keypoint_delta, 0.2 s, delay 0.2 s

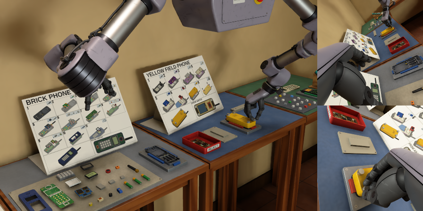R 414 711 1644, 1 100 -1, -100 1 10, 6, tips 13 34 125, 21 55 126, 5 54 125, -12 41 58, -27 39 53. L -222 479 1300, 14 98 11, -64 17 -75, 96, tips 15 12 123, 26 -105 124, 5 -106 125, -16 -106 122, -40 -102 103. Base. Camera 767, -1 36 93, 100 3 0

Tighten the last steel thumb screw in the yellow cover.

R501499499488501492507500512t504513496i499490497m500496498r500501498l500501498 L500500500500500501500500501t500500500m500500500 B500500500
